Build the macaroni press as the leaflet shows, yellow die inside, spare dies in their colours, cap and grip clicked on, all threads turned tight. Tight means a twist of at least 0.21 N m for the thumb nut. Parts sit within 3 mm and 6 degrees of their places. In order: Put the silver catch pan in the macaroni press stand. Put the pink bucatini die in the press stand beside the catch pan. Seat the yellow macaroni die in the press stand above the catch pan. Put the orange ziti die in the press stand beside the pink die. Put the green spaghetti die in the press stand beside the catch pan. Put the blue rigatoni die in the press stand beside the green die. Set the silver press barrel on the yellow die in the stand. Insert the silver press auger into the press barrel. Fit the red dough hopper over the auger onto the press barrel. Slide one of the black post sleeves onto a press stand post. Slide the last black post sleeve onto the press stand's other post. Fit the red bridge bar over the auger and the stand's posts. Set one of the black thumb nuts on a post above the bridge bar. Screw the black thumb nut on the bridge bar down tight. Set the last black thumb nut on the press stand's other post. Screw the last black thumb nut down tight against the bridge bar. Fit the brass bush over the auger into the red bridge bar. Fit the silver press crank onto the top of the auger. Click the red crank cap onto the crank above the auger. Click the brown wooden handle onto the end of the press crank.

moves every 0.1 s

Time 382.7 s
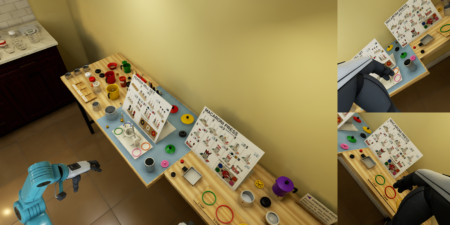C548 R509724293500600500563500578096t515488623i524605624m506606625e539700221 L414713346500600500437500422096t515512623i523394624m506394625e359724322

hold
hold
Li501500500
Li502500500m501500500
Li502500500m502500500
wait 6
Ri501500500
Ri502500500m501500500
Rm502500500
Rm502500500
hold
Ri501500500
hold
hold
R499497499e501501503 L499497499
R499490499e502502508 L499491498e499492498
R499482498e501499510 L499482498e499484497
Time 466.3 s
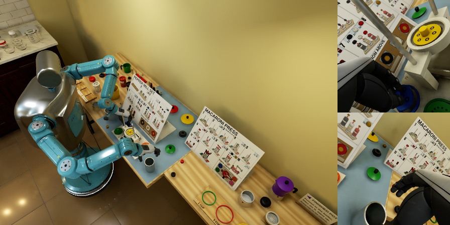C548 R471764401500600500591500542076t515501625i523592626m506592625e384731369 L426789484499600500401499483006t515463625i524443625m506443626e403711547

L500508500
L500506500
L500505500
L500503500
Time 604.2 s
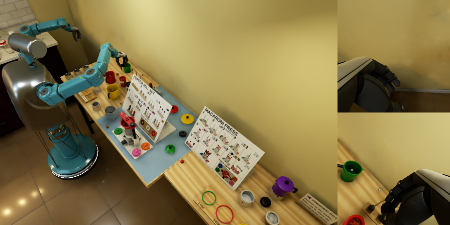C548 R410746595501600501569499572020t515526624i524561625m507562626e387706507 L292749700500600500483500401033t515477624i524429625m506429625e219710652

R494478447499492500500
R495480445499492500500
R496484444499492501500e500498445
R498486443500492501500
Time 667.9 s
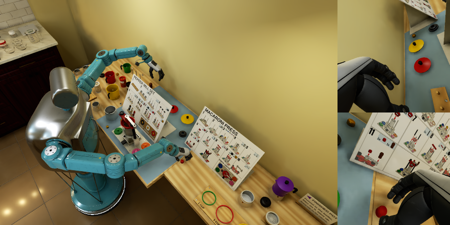C548 R521791413499600499598501518035t515522625i524571626m507572625e437729370 L477750559499600500406499534044t515482624i524424626m506424625e386717574

R500516500t500506500i500494500m500495500
R500509500t500505500i500494500m500495500
Rt500505500i500494500m500495500
Rt500505500i500494500m500495500
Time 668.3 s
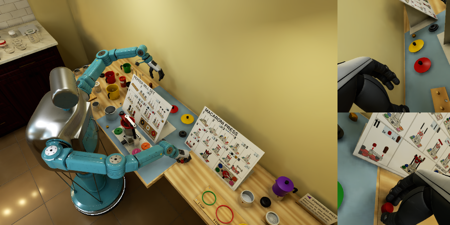C548 R521796413500600499598500518021t515529625i524563626m507566625e437731371 L477750559499600500406499534044t515482624i524424626m506424625e386717574

R500500500t500504500i500493500m500495500
Rt500500499i500498500m500495500
Rm500494500
Rt500504499i499495498m500499499
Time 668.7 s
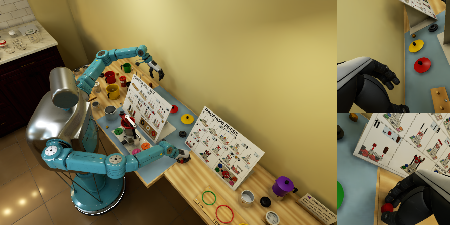C548 R521796413500600499598500518017t515529624i524560626m507561626e437731371 L477750559499600500406499534044t515482624i524424626m506424625e386717574

Rt501510498i499494498m499499498
Rt501512498i499494499
R500495500i499495499m500498499
R500486500i499494498m500497499
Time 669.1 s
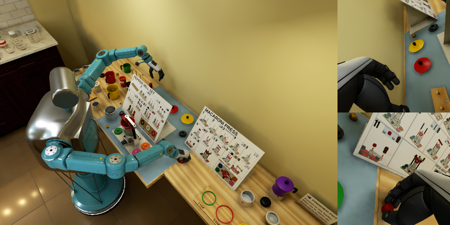C548 R520795413500600499598501518014t515532624i524559626m506561625e437731371 L477750559499600500406499534044t515482624i524424626m506424625e386717574

R499473501t501508498i499493498
R497460502m500496499
R494452503500499500500t502509498e498472491
R491448504e496468491
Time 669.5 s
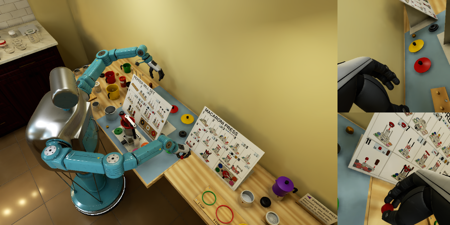C548 R519780414500600500598500518013t514532625i525559626m507561625e436723368 L477750559499600500406499534044t515482624i524424626m506424625e386717574

R486448507500498500500e495469491
R481448509500496500500e494471490
R477451511500495501500e492473490
R473454513500495501500t502510497e491472491
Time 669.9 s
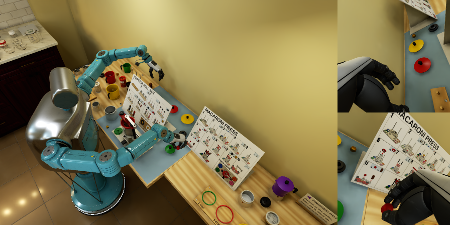C548 R512759417500600499597500523013t515531625i525558626m507561625e433710364 L477750559499600500406499534044t515482624i524424626m506424625e386717574

R470457516500495500500t502511496i498493497
R466460518500494500500m499496498
R462463519500493501500t502511497
R460468520500493501500
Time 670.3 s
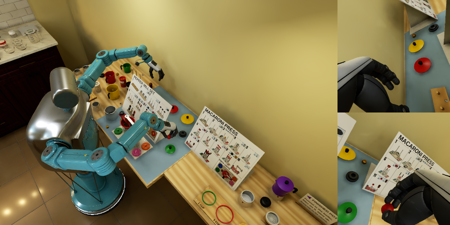C548 R498742425500600499595500531013t515532624i524558626m506560625e429700360 L477750559499600500406500534044t515482624i524424626m506424625e386718574

R458472521500492501500
R456475522500492500500e490481497
R454479523500492501500e490481499
R453482524500492501500
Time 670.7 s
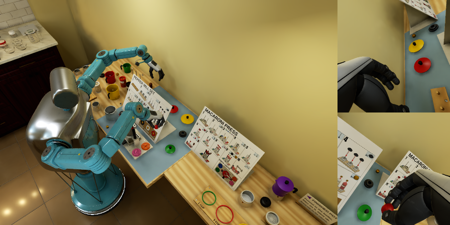C548 R480731434500600499591500541013t515532624i524558626m506560625e425692359 L477750559499600500406499534044t515482624i524424626m506424625e386718574

R452486525500491501500
R452488525501491500500
R451491524501491501500e494487506
R451494524500491501500e494486509
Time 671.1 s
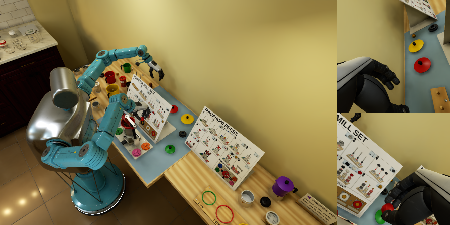C548 R459726444500600500585500553013t515532624i524558626m506560625e422687360 L477750559499600500406499534044t515482624i524424626m506424625e386717574

R452497524500491501500e495487511
R454502524500492500500
R462505519500493500500
R473507513500495501500
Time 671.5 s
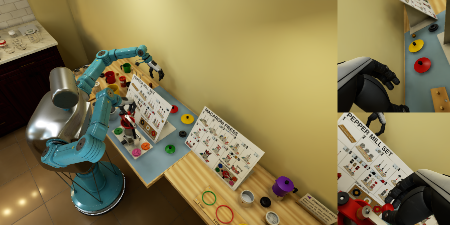C548 R441726454501600499578500562013t515532624i524558626m506560625e421682365 L477750559499600500406499534044t515482624i524424626m506424625e386717574

R485506507500497501500
R494504503
hold
hold
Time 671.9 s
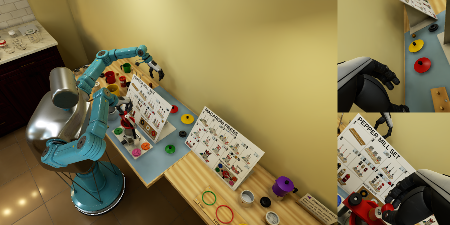C548 R437728456500600499577501564013t515532624i524558626m506560625e421682367 L477750559499600500406499534044t515482624i524424626m506424625e386717574

R501505502501500500500
R502509503
R502511502
R501510501
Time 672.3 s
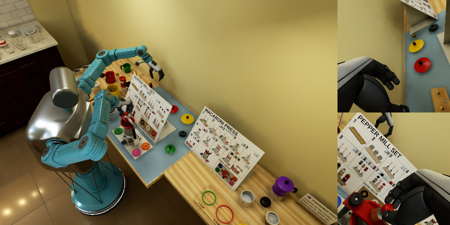C548 R437731457500600500577500564013t515532624i524558626m506560625e422683367 L477750559499600500406499534044t515482624i524424626m506424625e386717574

R500508500
R500506500t501511497i498493498m501497499
R500505500
R500505500
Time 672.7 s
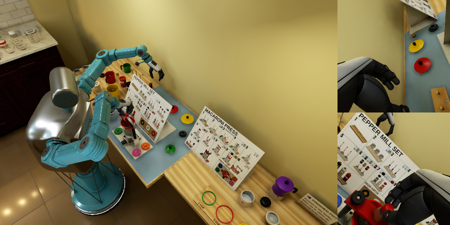C548 R437733457500600500577500564013t514532624i524558626m507561625e423684367 L477750559499600500406500534044t515482624i524424626m506424625e386717574

R500505500
hold
hold
hold
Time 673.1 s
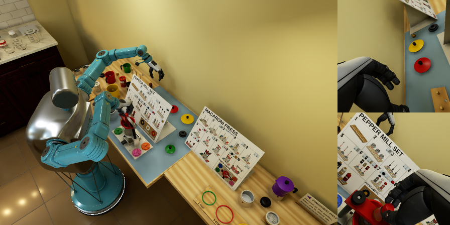C548 R437734457500600501577500564013t514532624i524559626m507561625e423685367 L477750559499600500406499534044t515482624i524424626m506424625e386717574

R500497499
R500490499
R501485500
R500484500e494492500
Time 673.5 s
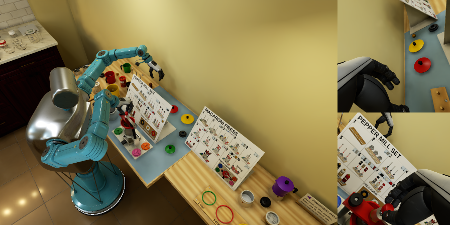C548 R437729457500600500577500564013t514532624i524558626m507561625e422684367 L477750559499600500406499534044t515482624i524424626m506424625e386717574

R500490500
R500496500
hold
hold
R500504500
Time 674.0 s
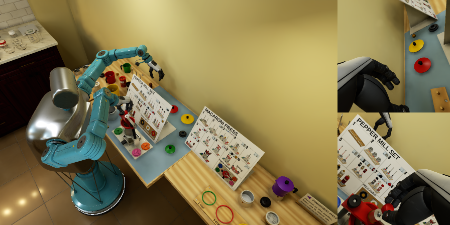C548 R437727457500600500577500564013t514532624i524558626m507561625e421682367 L477750559499600500406499534044t515482624i524424626m506424625e386717574

R500509500
R500511500
R500510500
R500508500
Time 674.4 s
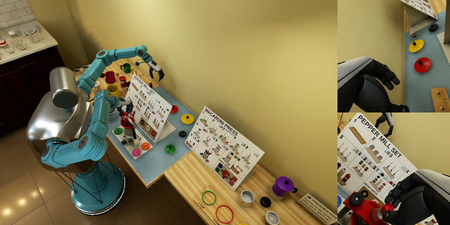C548 R437731457500600500577500564013t514532624i524558626m507561625e422683367 L477750559499600500406499534044t515482624i524424626m506424625e386717574

R500507500
R501506500
R500505500
hold
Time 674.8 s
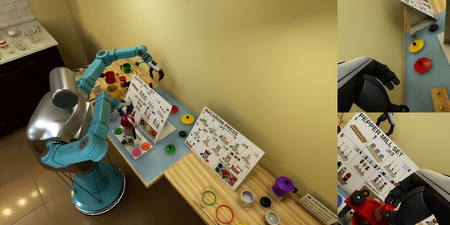C548 R437733457500600500577500564013t514532624i524558626m507561625e423684367 L477750559499600500406500534044t515482624i524424626m506424625e386717574

hold
R501501500
hold
hold
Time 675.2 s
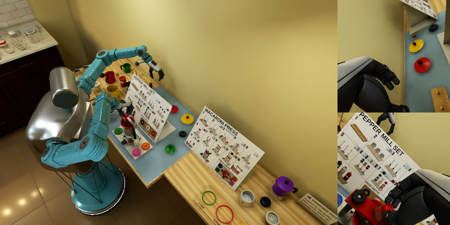C548 R437734457500600500577500564013t514532624i524558626m507561625e423685367 L477750559499600500406499534044t515482624i524424626m506424625e386717574

Rt503511497m499496498
Rt503514496i498491497m499494498
R500503500t504524491i497487495m499490496
R500506500t505532486i497483493m499487494
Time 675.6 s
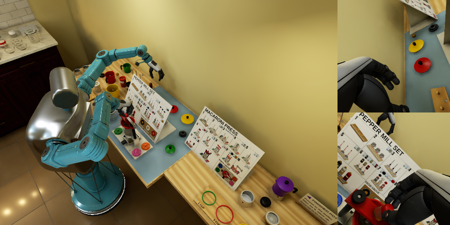C548 R437734457500600500577500564012t515532624i524558626m506560625e423685367 L477750559499600500406499534044t515482624i524424626m506424625e386717574

R500508500i497483493
R501511500i496482492m499487493
R501514500
R501515500t504531486i496483493
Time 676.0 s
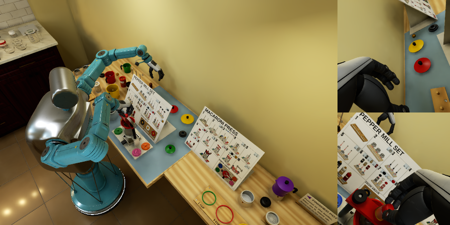C548 R437735457501600501577499564011t514533624i522557626m505559624e423685367 L477750559500600500406500534044t515482624i524424626m506424625e386717574

R501515499
R501515499
hold
hold
R501509499t504528489i498485494m501489496
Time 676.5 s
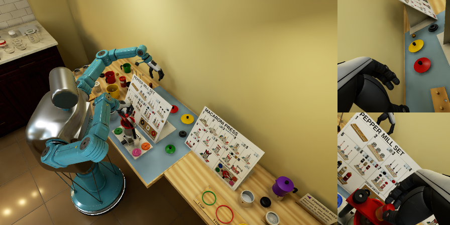C548 R437736457501600501577499564011t514532624i523558626m505559624e423685367 L477750559499600500406500534044t515482624i524424626m506424625e386717574

R501503499t504525491i498486495m501490497
R501498500t503522493i498488496m501491497
R501495500t503520494i498489496m500492497
R500495500t502519494
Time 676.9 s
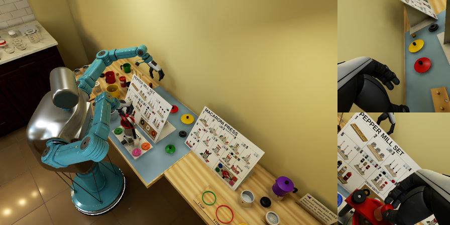C548 R437734457500600500577500564010t514533624i524557626m506560625e423685367 L477750559499600500406499534044t515482624i524424626m506424625e386718574

Rt502513496i499492497m500495497
Rt502512496i498493497
hold
Rm499495498
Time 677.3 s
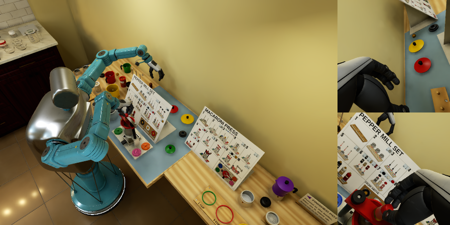C548 R437734457500600500577500564011t514532624i524557626m507560625e423685367 L477750559499600500406500534044t515482624i524424626m506424625e386717574

R500501500t502512497
R500503500i499493498e499498500
R501504500m500495498
Rt502513496
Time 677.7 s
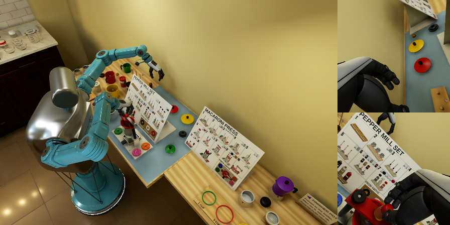C548 R437735457500600500577500564011t514533625i525557626m506560625e423684367 L477750559499600500406499534044t515482624i524424626m506424625e386717574

R500501500
Rt502512496
hold
Rt501509497i498495498m500496498 L499501501
Rt500503499i499498499m500499499 L496504508
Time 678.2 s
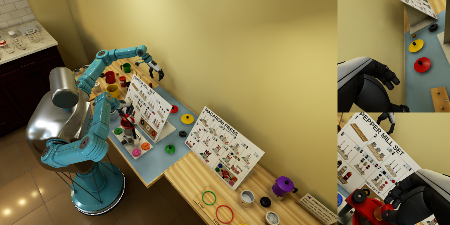C548 R437735457500600500577500564012t514532624i524558626m506560625e423684367 L477751560499600500406499534044t515482624i524424626m506424625e386717574

Rt500499500i500501500m500501500 L492509517
Rt500499500i500501500m500501500 L486516529
R500499500t500499500i500502500m500502500 L482523538
R500493500t500498500i500502500m500503500 L479529543
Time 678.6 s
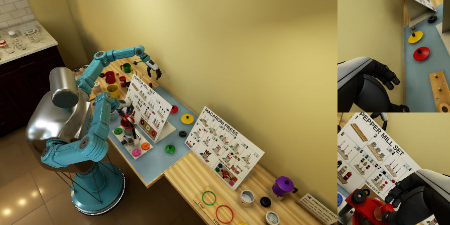C548 R437734457500600500577500564016t514530624i525560626m506562625e423684367 L471758573500600500406500534044t515482624i524424626m506424625e381721576

R501486500t500495500i500507500m500506500 L479532542
R503485497500501500500t501491500i500512499m500510500 L481535539
R507488492500503500500t501493500m500507500 L484536534
R517491483500506500500i499506500 L489533522
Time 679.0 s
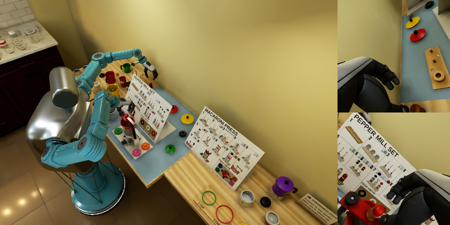C548 R439729454500600500578500562033t515523624i525571625m506571625e422683366 L464773588499600500406500534044t515482624i524424626m506424625e375725577

R526493474500509500500t500499500 L494525511
R533496465500512500500 L498514504
R537499461500514500500e494505476
R539502460499514500500e494506477
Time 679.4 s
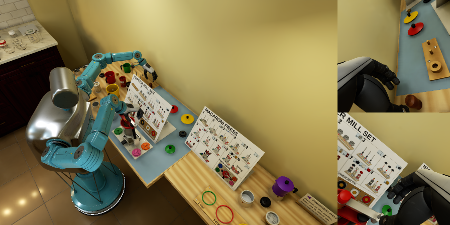C548 R453727440500600501588500547035t515522624i524572626m506571625e420685357 L463778590499600500406500534044t515482624i524424626m506424625e374726577

R539504460499514500500e496508480
R539508460500514500500e498511482
R539511460500514499500e498511483
R538515461499514499500
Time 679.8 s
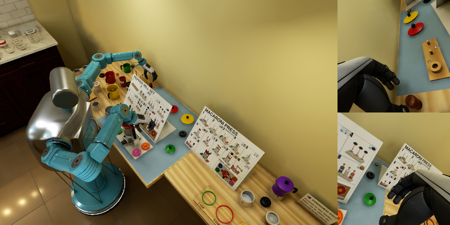C548 R470731423500600500596500529035t515522624i524572626m506571625e419689348 L463778590499600500406500534044t515482624i524424626m506424625e374726577

R536518463499514500500
R535523464500513500500
R534528465500512500500
R531534468500511499500
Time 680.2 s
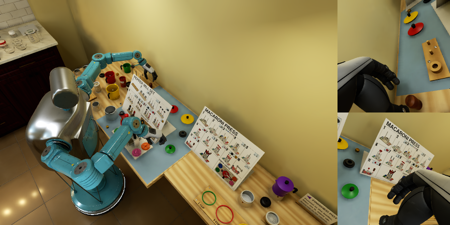C548 R484741408499600500599501510035t515522624i524572626m506571625e420696344 L463778590499600500406500534044t515482624i524424626m506424625e374726577

R526539473500510499500e504518493
R520544480500508500500e504517495
R514545486500505500500
R508538492500503499500
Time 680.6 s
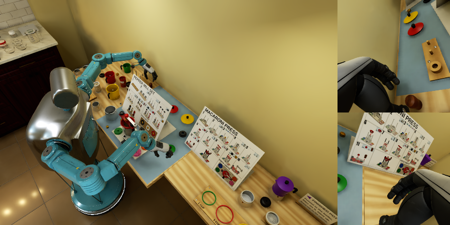C548 R492759400499600500600501500035t515522624i524572626m506571625e422704342 L463778590499600500406499534044t515482624i524424626m506424625e374726577

R503526497
R500513500
R500505500
hold
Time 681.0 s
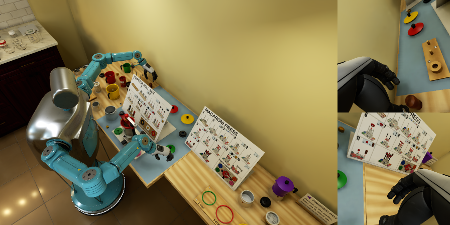C548 R492764399500600500600500500035t515522624i524572626m506571625e423708341 L463778590499600500406500534044t515482624i524424626m506424625e374726577

hold
hold
L500506499
L500513499
L500519499
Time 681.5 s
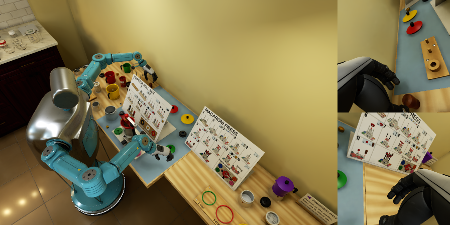C548 R492764399500600500600500500035t515522624i524572626m506571625e423708341 L463781589499600500406499534044t515482624i524424626m506424625e374727577

L500522500500500499500t500496500i499505500m500503500
L500520500t500493500i499507500m500505500
L499516500i500507500m500505500
L500509500t500495500i500507500m500505500
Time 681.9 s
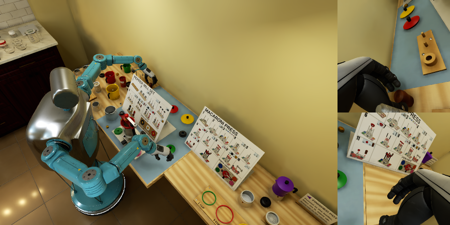C548 R492764399500600500600500500035t515522624i524572626m506571625e423708341 L462789589500600500406500534032t515476624i524431626m506428625e375728577

Lt500496500i500507500m500505500
Lt500496500i500507499m500505500
Lt500496500i500507499m500505500
Lt500498500m500505500
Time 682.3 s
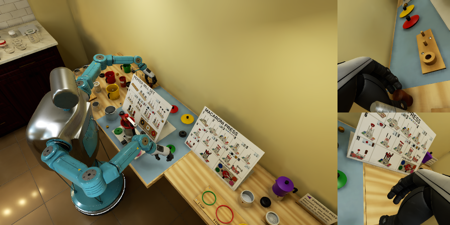C548 R492764399500600500600500500035t515522624i524572626m506571625e423708341 L463789590500600500406500534022t515473625i524438626m506435625e375728577

Lt500500499i500501500m500505500
Lm500505500
Lm500505500
Lt501497499i499502499m500501499
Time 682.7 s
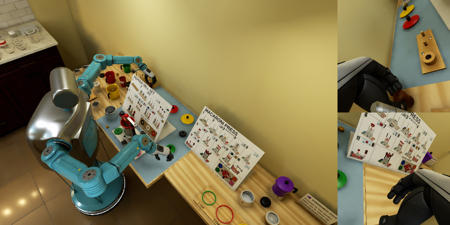C548 R492764399500600500600500500035t515522624i524572626m506571625e423708341 L463789590500600500406500534022t515475624i524438626m506439626e375728577

Lt501492499i499504499m500502498
Lt501490499i499505499
L500495500t500491499m500503499
L500485500
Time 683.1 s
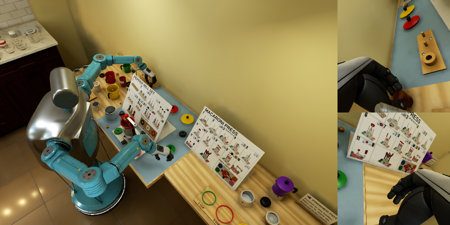C548 R492764399500600500600500500035t515522624i524572626m506571625e423708341 L463788590500600500406500534019t515473624i524439626m506438625e375728577

L500472500
L500458500
L500448499
L501444497
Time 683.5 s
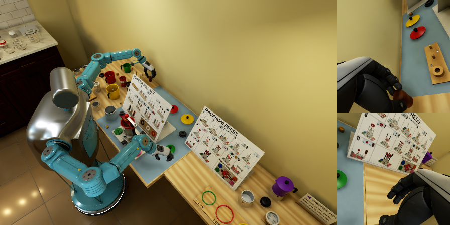C548 R492764399500600500600500500035t515522624i524572626m506571625e423708341 L463769589500600500406500534019t515473624i524439626m506438625e374726577

L503444493t501492498e506488500
L505445488500498500500t501491498m500504498e509486498
L507447481500497500500i499505498
L510452473500496500500
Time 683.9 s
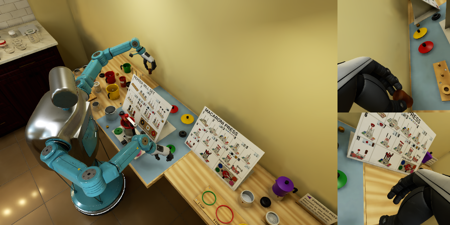C548 R492764399500600500600500500035t515522624i524572626m506571625e422707341 L465747583500600500405500531019t515473624i524439626m506439625e377721577

L512456466500495500500
L513460461500494500500
L512465457500494500500t501490497i499506498e514482493
L512469454500493500500e513480493
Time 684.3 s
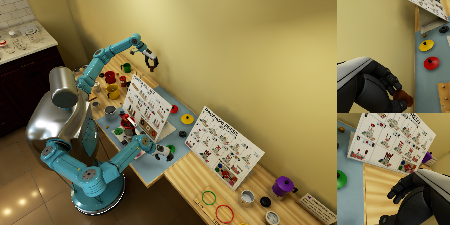C548 R492764399500600500600500500035t515522624i524572626m506571625e422707341 L470731566500600500403500523019t515473624i524439625m506439625e383715575

L512473451499492500500e515482492
L511478448499492500500e517484491
L509481447499492500500e518482489
L507484446500492500500
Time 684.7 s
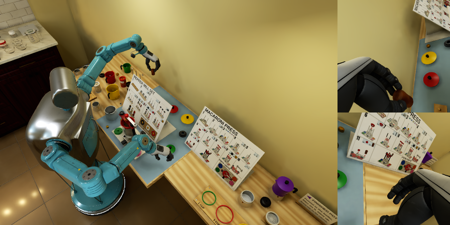C548 R492764399500600500600500500035t515522624i524572626m506571625e423707341 L474721545500600500401500511019t515473624i524439625m506439625e389708571

L505487444500492500500
L503489443499492500500
L501490443499492500500
L500492444500491500500e519477479
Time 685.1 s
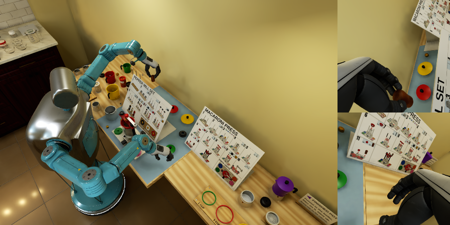C548 R492764399500600500600500500035t515522624i524572626m506571625e423708341 L475717521500600500400500500019t515473624i524439625m506439625e398700564

L498494443500491500500e519474475
L495496443499491500500
L493498443499492500500
L491498444499492500500
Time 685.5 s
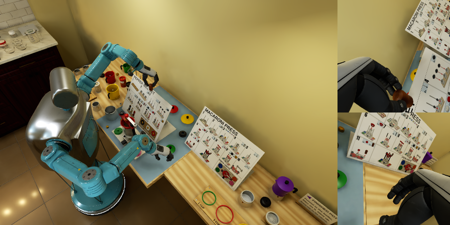C548 R492764399500600500600500500035t515522624i524572626m506571625e423707341 L473715497500600500401500487019t515473624i524439625m506439625e406691553

L489499444500491500500
L487500444500491500500e515477461
L485501445499492500500
L483502446499492500500
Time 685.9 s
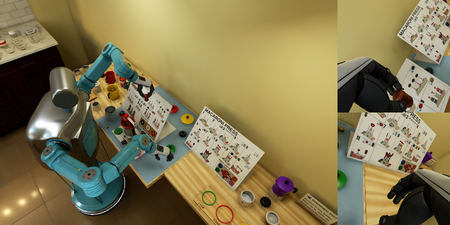C548 R492764399500600500600500500035t515522624i524572626m506571625e423707341 L466715474500600500403500475019t515473624i524439625m506439625e413682537

L481503446500492500500
L480504446500492500500e507484451
L479505448500492500500e504486451
L478505451499492500500e502489451
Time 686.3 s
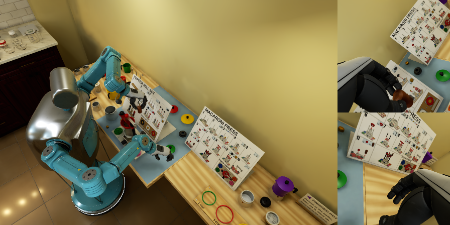C548 R492764399500600500600500500035t515522624i524572626m506571625e423708341 L458717452500600500407500463019t515473624i524439625m506439625e416675516

L480505458499494500500
L484504469500496500500
L490503481500497500500
L496501492
